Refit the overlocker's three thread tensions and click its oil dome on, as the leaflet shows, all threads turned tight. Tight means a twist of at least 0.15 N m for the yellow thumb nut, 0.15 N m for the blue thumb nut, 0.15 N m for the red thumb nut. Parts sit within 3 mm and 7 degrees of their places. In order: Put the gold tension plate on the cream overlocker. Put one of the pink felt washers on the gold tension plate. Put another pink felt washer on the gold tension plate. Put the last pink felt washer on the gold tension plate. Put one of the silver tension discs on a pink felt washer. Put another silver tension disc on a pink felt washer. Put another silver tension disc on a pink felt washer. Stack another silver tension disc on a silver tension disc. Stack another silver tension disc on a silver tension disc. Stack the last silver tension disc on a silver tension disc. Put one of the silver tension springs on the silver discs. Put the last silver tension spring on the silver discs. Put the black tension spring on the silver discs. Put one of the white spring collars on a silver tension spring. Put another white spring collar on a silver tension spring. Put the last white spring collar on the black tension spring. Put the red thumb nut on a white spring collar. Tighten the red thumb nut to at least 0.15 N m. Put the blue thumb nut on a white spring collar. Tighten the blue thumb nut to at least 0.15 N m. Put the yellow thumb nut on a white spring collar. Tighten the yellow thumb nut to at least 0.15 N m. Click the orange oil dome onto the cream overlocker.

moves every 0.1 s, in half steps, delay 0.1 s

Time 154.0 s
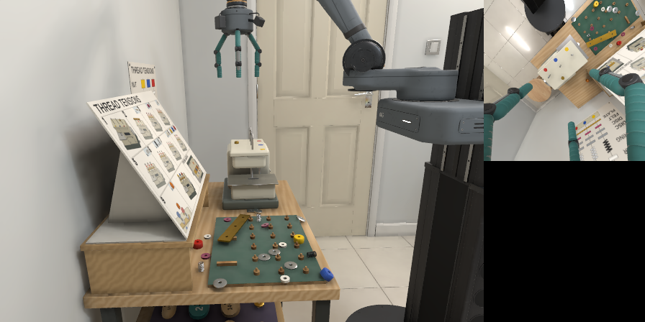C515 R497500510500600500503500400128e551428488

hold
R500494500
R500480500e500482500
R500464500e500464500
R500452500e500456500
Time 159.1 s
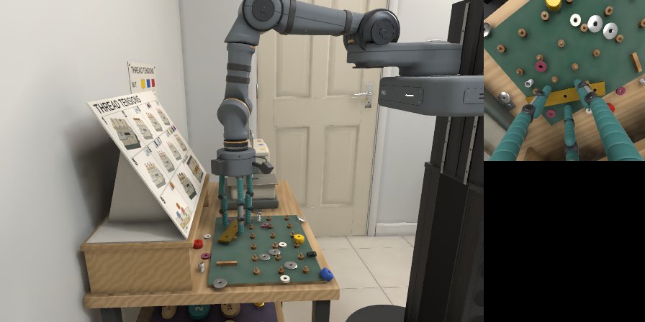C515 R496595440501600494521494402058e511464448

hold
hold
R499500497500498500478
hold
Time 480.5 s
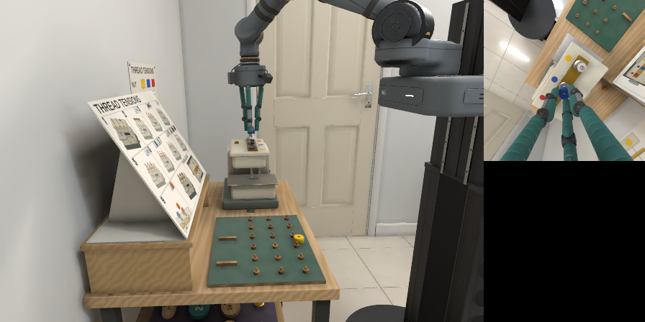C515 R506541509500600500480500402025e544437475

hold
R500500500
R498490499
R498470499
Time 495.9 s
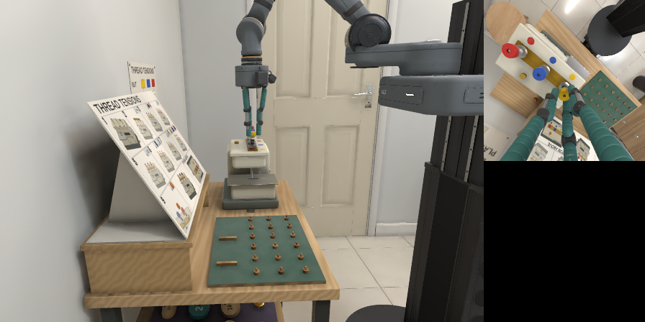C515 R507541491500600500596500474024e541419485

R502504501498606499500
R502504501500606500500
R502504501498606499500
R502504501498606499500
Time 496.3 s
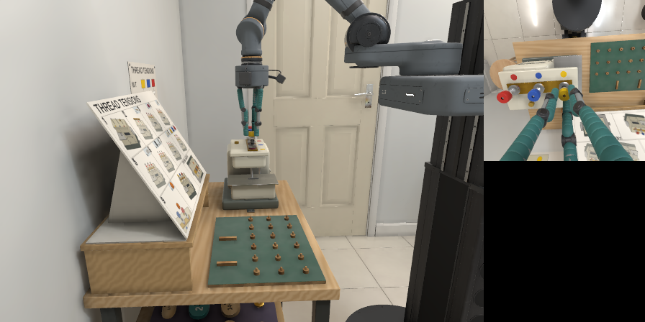C515 R507541491500600500550500413024e540419484

R502504501500608500500
R502504501498606499500
R502504501498606499500
R502504501500606500500
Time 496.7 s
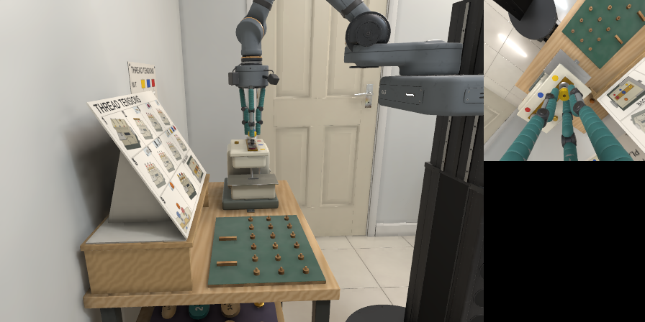C515 R507542491500600500473500404024e539419482

R502504501500608500500
R502504501498606499500
R502502501498606499500
R502502501500606500500
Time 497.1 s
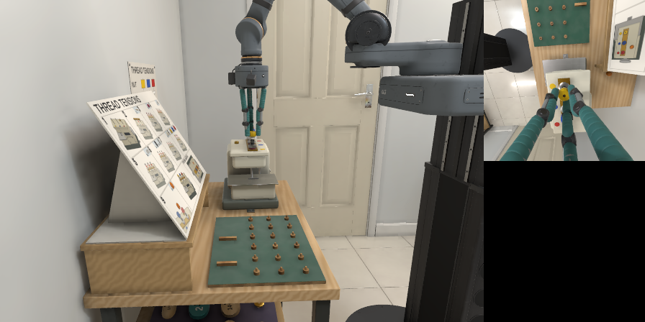C515 R507542491500600500413500451024e539419480

R502502501500608500500
R502502501498606499500
R502502501498604499500
R502502501500606500500
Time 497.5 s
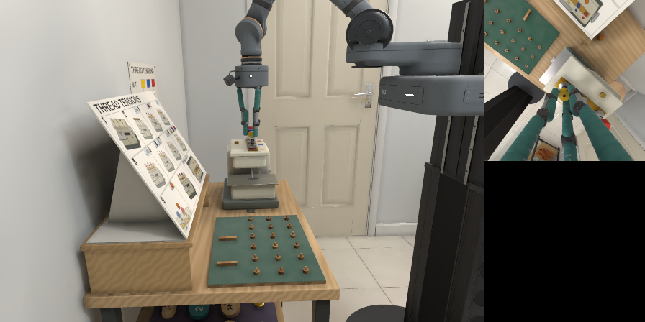C515 R507542491500600500404500527024e539420478

R502502501500606500500
R502502501500604500500
R502502501500606500500
R502502501500606500500
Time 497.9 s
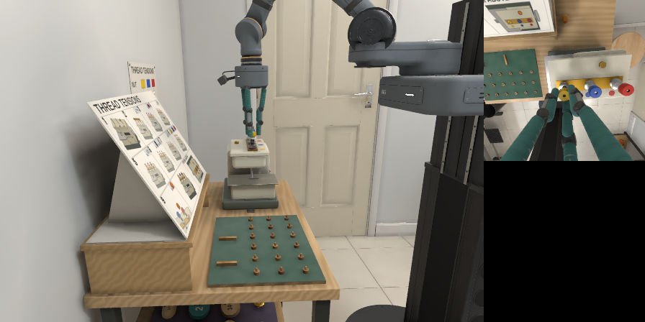C515 R507542491500600500451500587024e539421476

R502502501499598502500
R502502501499562502500
R502502501500522500500
hold
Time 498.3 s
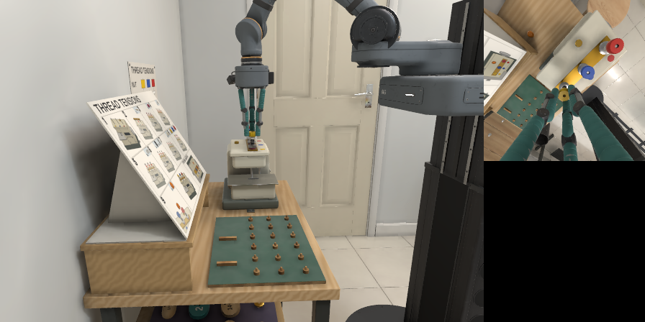C515 R507542491500600500507500600024e540421475

hold
R502502501500456500510
R502502501500412500508
R502502501500394500500
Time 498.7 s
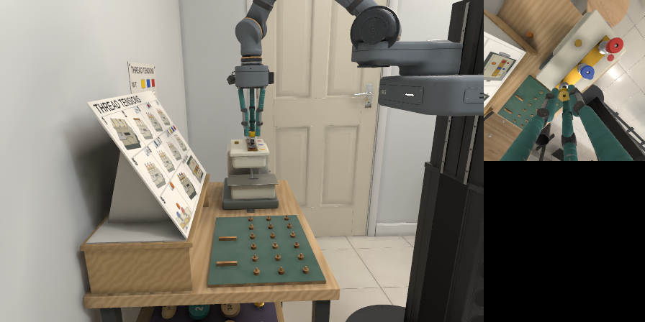C515 R507542491500600500486500599027e540421475

R500500500500394500500
R500500500500394500500
R500500500499396502500
R500500500499396502500
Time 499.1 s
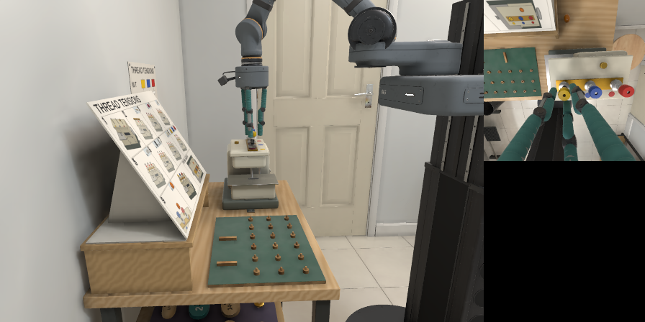C515 R507542491501600500420500560032e539420477

R500500500500396500500
R498500499500394500500
R498500499500396500500
R500500500500396500500
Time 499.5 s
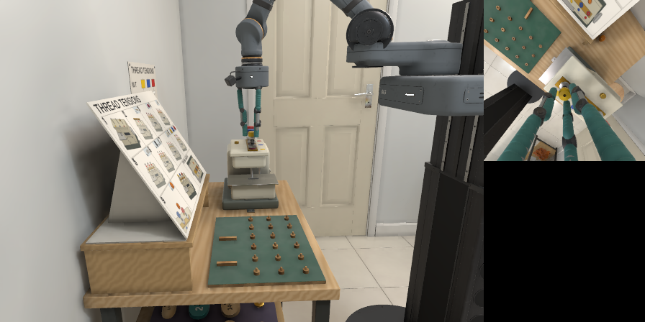C515 R507542491500600500401500485032e539419479

R502500501500396500500
R502500501500396500500
R500500500500396500500
R498500499498396499500
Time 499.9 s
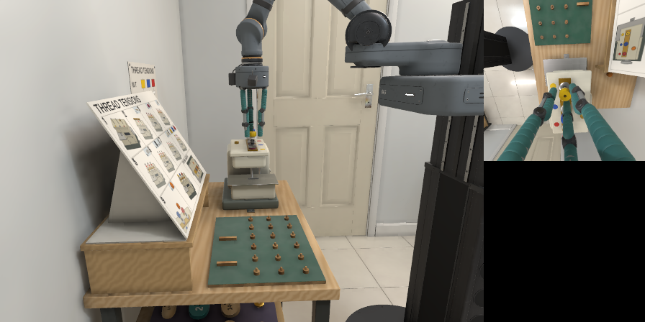C515 R507542492500600500440500420032e539419481

R500500500498394499500
R499500502499396502500
R499500502499396502500
R500500500500398500500
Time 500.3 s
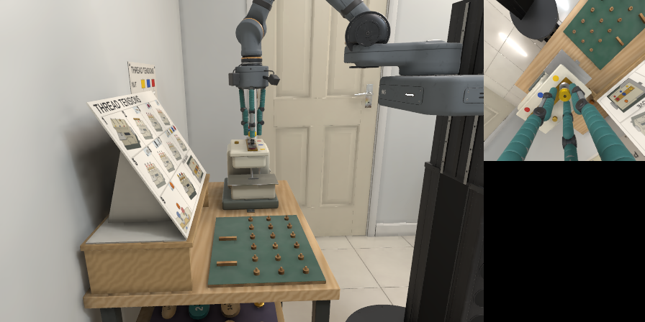C515 R507542492500600500514500401032e540419483

R500500500500396500500
R500500500500396500500
R500500500500396500500
R500500500500396500500
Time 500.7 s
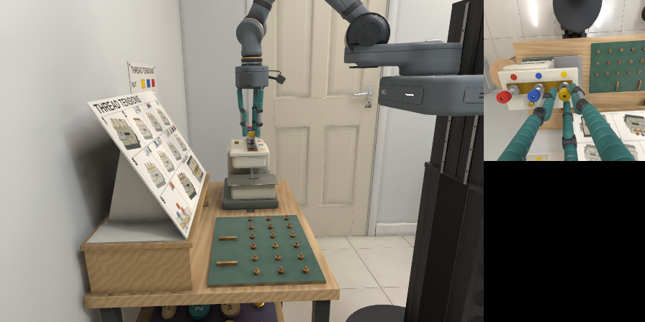C515 R507542492500600500579500439032e540419485

R500500500500396500500
R500500500500396500500
R500500500500396500500
R500500500500396500500
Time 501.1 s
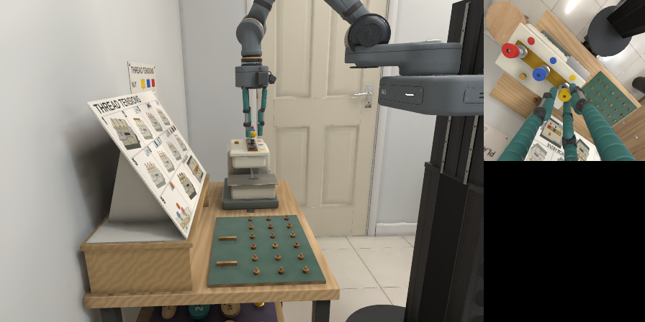C515 R507542492500600500599500513032e541419486

R500500500500410500485
R500500500499486502500
R500500500499566502500
R500500500500604500500
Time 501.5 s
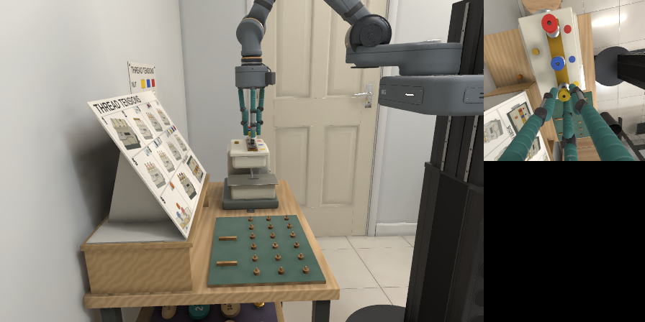C515 R507542491500600499589500545026e541419486

R502500501499612497500
R502500501498614499500
R502500501498614499500
R502500501498612499490
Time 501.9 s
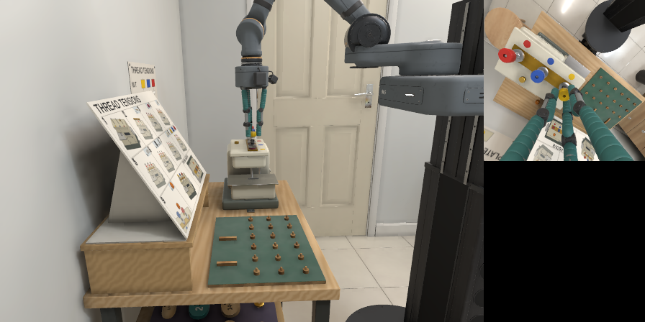C515 R507542491500600500593500464024e540419485

R502500501498610499500
R502500501498610499500
R502500501500612500500
R502500501500610500500
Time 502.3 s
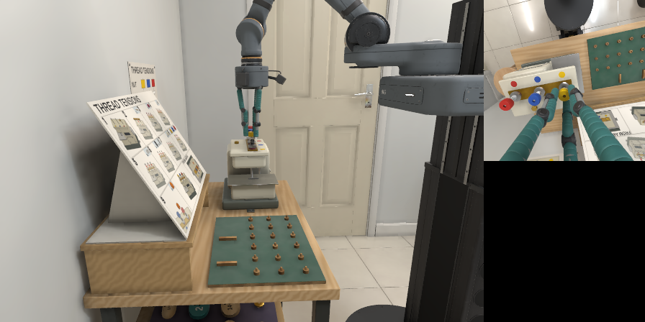C515 R507542491500600500536500407024e540419483

R502500501498610499500
R502500501498612499500
R502500501500610500500
R502500501500610500500
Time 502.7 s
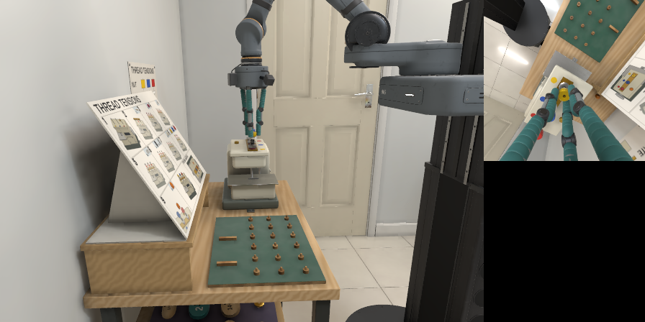C515 R507542491500600500455500411024e539419481

R502500501500610500500
R502500501500612500500
R502500501500612500500
R502500501500610500500
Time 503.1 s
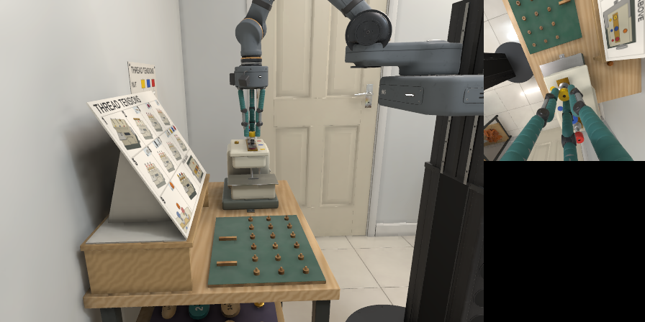C515 R507542491500600500404500473024e539420479

R502500501500610500500
R502500501499610502500
R502498501499612502500
R502498501500612500500
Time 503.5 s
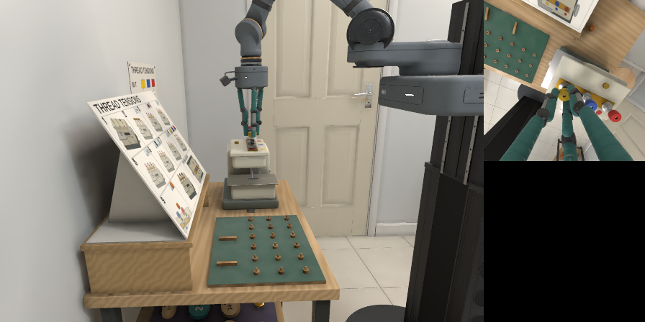C515 R507542491500600500415500553024e539420477

R503498499500610500500
R503498499500612500500
R503498499500612500500e501500498
R502498501498610499500
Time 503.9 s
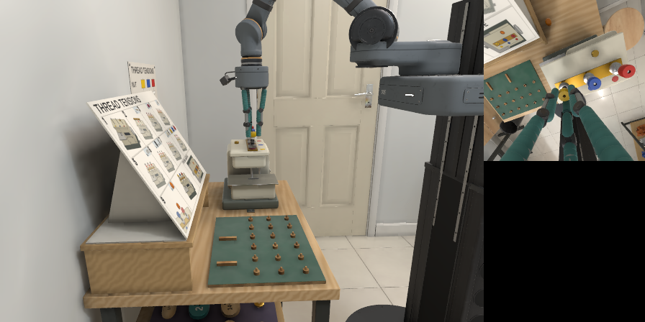C515 R507542491500600500482500598024e540421475

R502498501498604499500
R503498499500566500500
hold
hold
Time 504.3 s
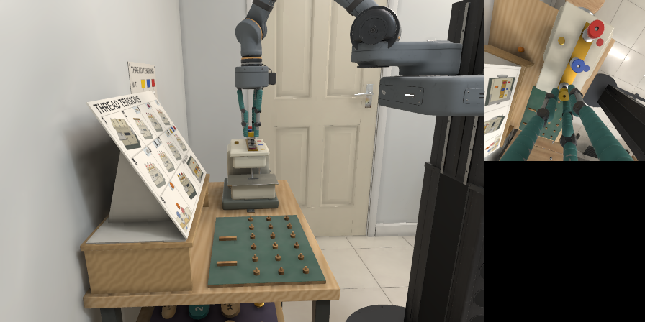C515 R507542492500600500541500591024e540421475

hold
R502498501500452500510
R502498501500406500508
R500500500500388500500
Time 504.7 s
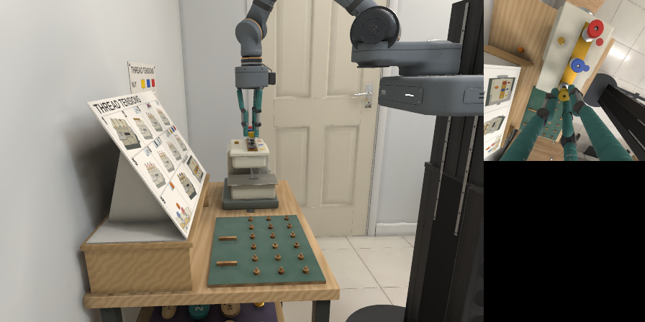C515 R507542492500600500519500598029e540421476

R498500499500390500500
R498500499500388500500
R500500500499388502500
R500500500499388502500
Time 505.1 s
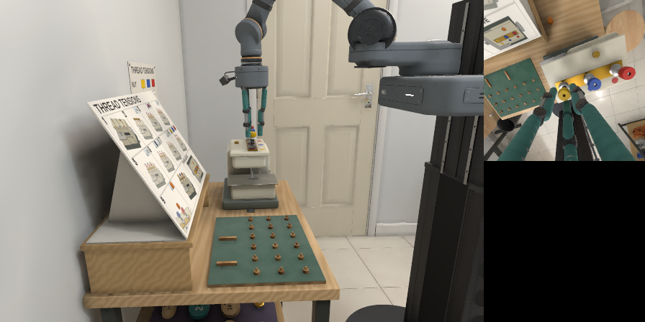C515 R507542491501600500440501580032e539420477

R500500500500390500500
R500500500500388500500
R500500500500388500500
R500500500499390502500
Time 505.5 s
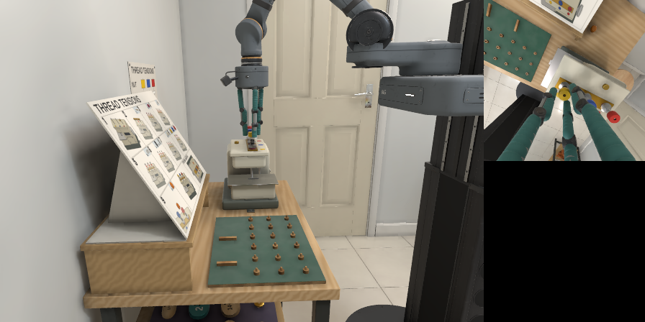C515 R507542492500600500400500510032e539419479

R500500500499390502500
R502500501500390500500
R500500500500390500500
R500500500500388500500
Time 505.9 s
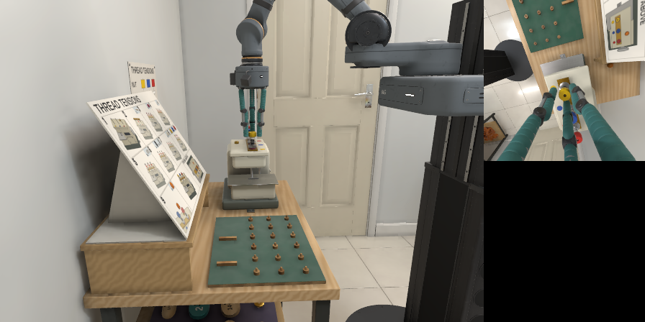C515 R507542492500600500426500433032e539419481

R500500500500388500500
R500500500500390500500
R500500500500390500500
R500500500500390500500
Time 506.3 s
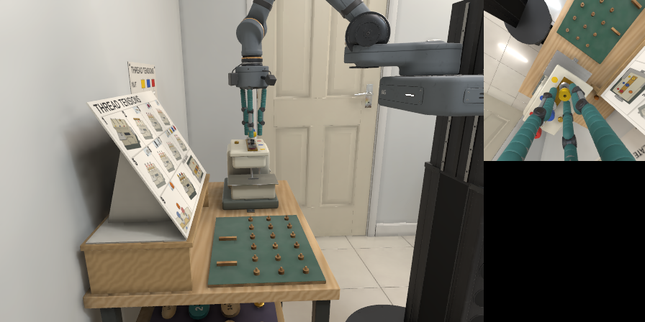C515 R507542491500600500500500400032e540419483

R500500500498388499500
R500500500498390499500
R500500500500390500500
R500500500500390500500
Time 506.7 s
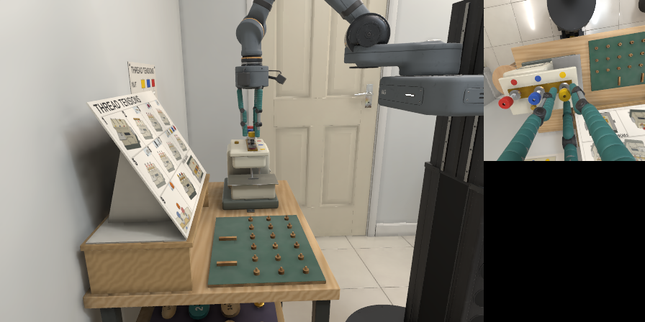C515 R507542492501600500573499432032e540419485

R500500500500388500500
R499500502499388502500
R499500502499390502500
R500500500500390500500
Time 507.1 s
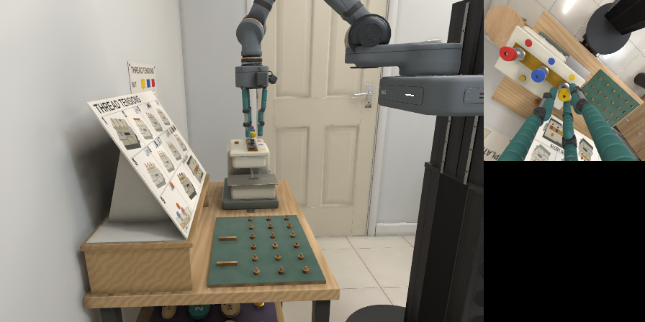C515 R507542492500600499600500509032e542420487

R501500498500404500485
R498500499500482500500
R500500500500564500500
R500500500500604500500
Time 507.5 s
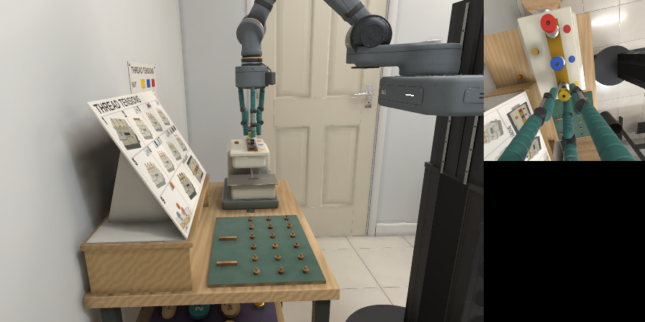C515 R507542491500600499590500544026e542420487

R500500500500612500500
R500500500500612500500
R502500501498612499500
R502500501498612499490
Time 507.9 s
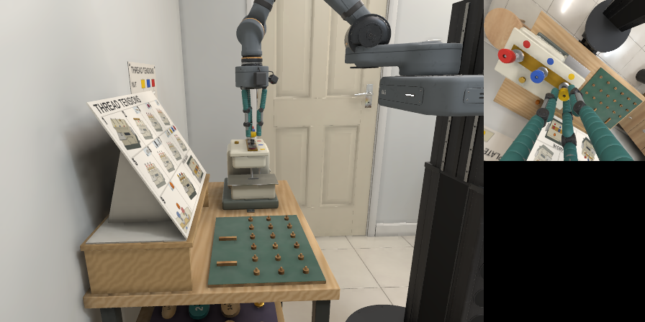C515 R507542491500600500593500464025e541419485

R502500501498610499500
R502500501500610500500
R502500501500612500500
R502500501500612500500
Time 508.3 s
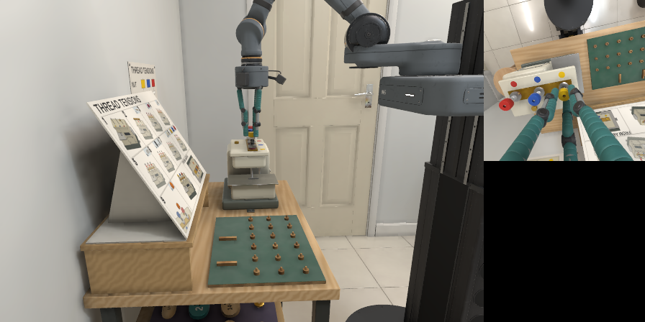C515 R507542491500600500536500407024e540419484

R502500501498612499500
R502500501498612499500
R502500501500612500500
R502500501500610500500
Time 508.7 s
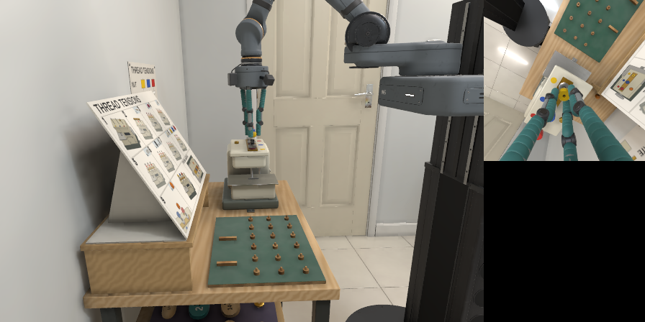C515 R507542491500600499455500411024e539419482

R502500501500612500500
R502500501498610499500
R502500501498610499500
R502500501498612499500
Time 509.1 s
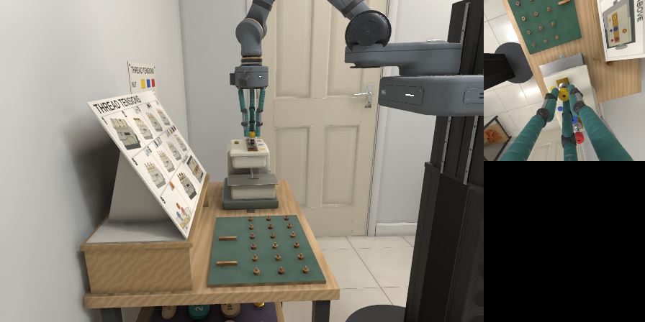C515 R507542491500600499404500473024e539419480

R503498499498612499500
R503498499498612499500
R503498499498610499500
R503498499498610499500
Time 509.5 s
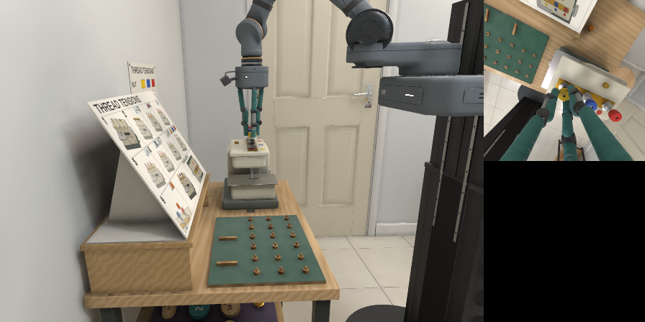C515 R507542492500600500416500554024e539420477

R503498499498610499500
R503498499498612499500
R503498499498612499500
R503498499498610499500
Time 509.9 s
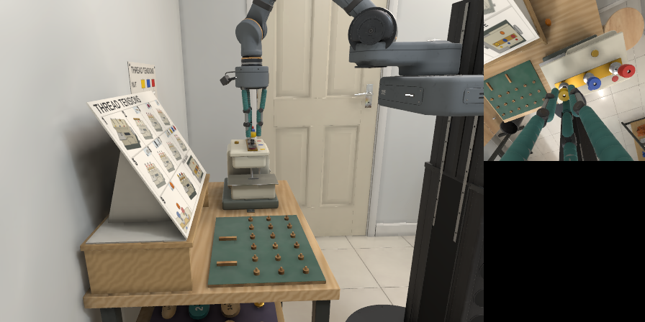C515 R507542492500600500483500598024e540421475

R503498499498602499500
R502498501498564499500
R502498501500526500500
hold
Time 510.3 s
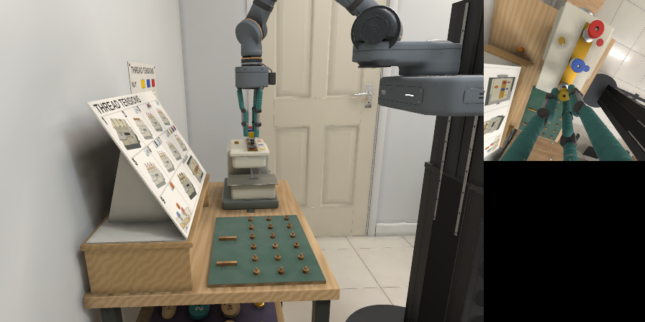C515 R507542492500600500541500591024e540422474

hold
R502498501500452500510
R502498501500406500508
R501498498500386500500
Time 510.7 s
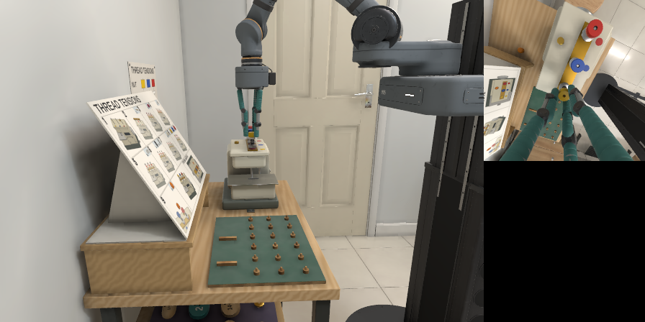C515 R507542492500600500520500598028e540421475

R498500499500388500500
R498500499500390500500
R500500500500390500500
R500500500500388500500
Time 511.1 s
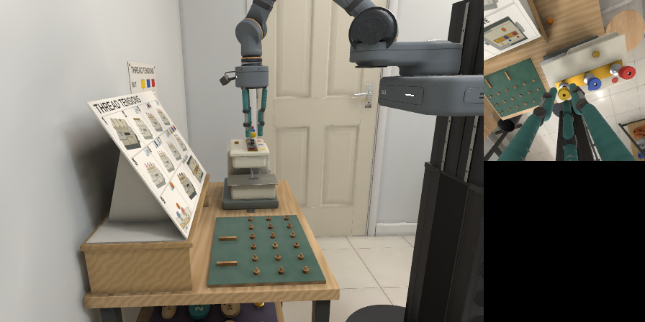C515 R507542491501600500441501581032e539420477

R499500502499388502500
R500500500499388502500
R500500500500388500500
R500500500500390500500
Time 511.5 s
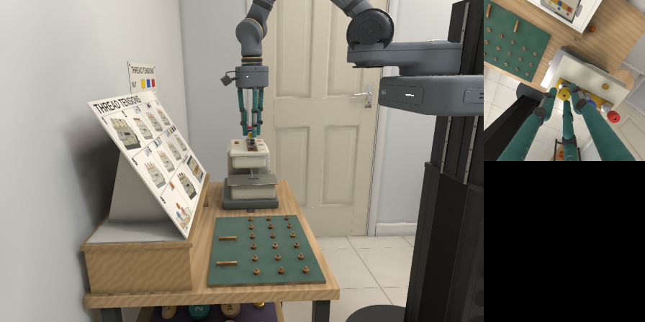C515 R507542491500600500400500510032e539420478

R500500500500390500500
R500500500500388500500
R500500500500390500500
R500500500500390500500
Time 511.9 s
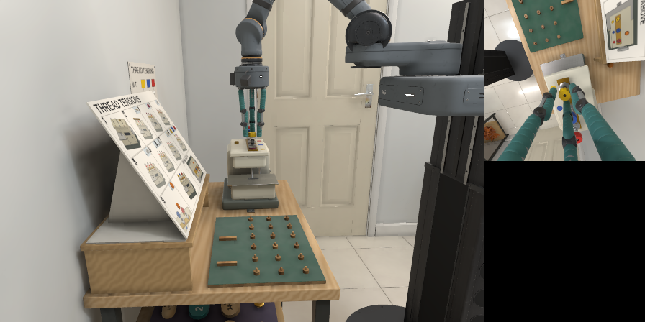C515 R507542491500600500426500433032e539419480

R500500500498390499500
R500500500498388499500
R499500502499388502500
R500500500499390502500
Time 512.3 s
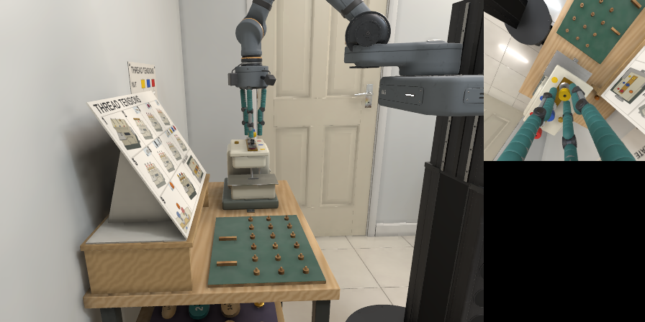C515 R507542491500600500499500400032e540419483

R500500500500390500500
R500500500500390500500
R500500500500388500500
R500500500500390500500
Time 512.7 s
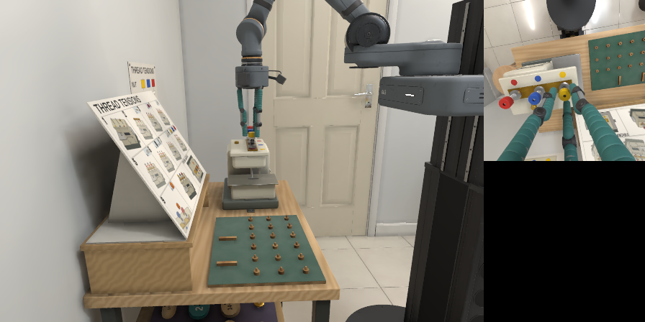C515 R507542492500600500573500432032e540419485

R500500500500388500500
R500500500500388500500
R500500500500390500500
R500500500500390500500
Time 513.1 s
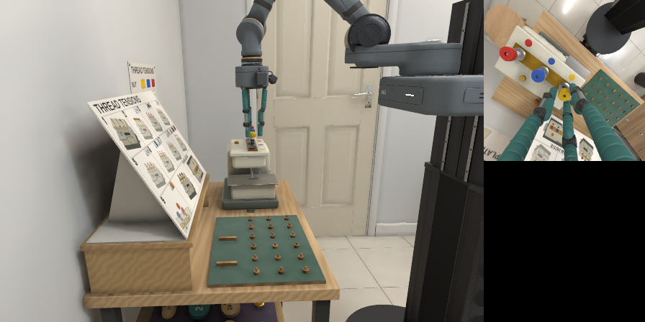C515 R507542491500600500600500509032e541419486

R500500500500404500485
R500500500500482500500
R500500500500566500500
R500500500500604500500
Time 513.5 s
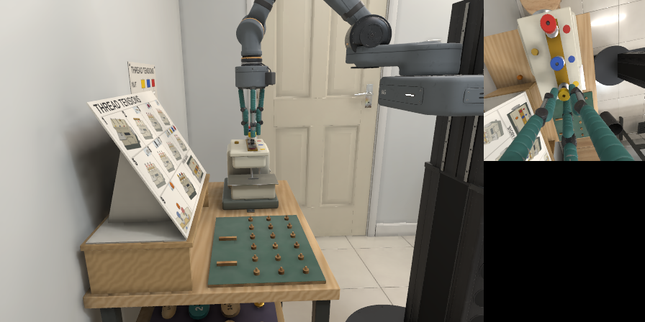C515 R507542491500600500590500543026e541420486

R500500500500612500500
R500500500500612500500
R499500502500612500500
R499500502500612500500
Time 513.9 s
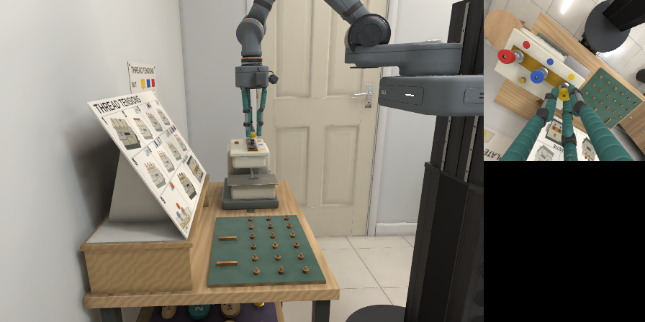C515 R507542491500600500593500463025e540419485

R501500503500612500500
R501500503500612500500
R501500503500612500500
R501500503500612500500
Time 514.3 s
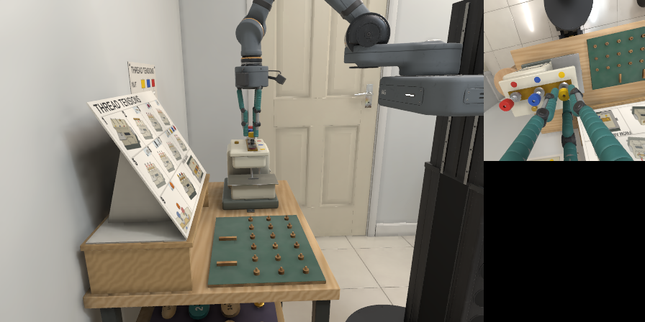C515 R507542491501600500535500406025e540419483

R501500503500610500500
R501500503500610500500
R503500502500612500500
R503500502500612500500
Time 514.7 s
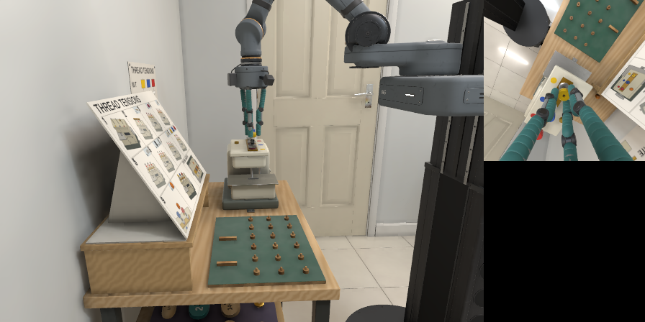C515 R507542491500600500455500411025e539419481

R503500502500612500500
R502500501500612500490
R502498501500612500500
R502498501500612500500
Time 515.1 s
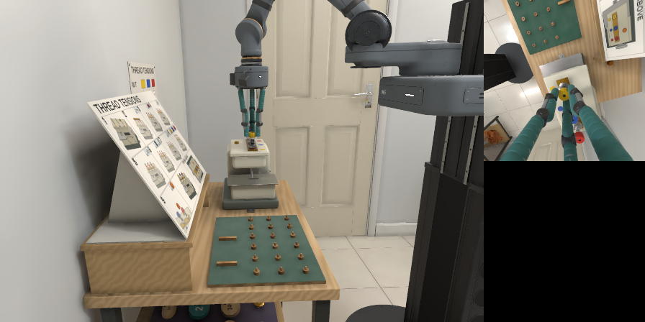C515 R507542491500600500404500474024e539420479

R502498501500612500500
R502498501498610499500
R502498501498612499500
R502498501500612500500
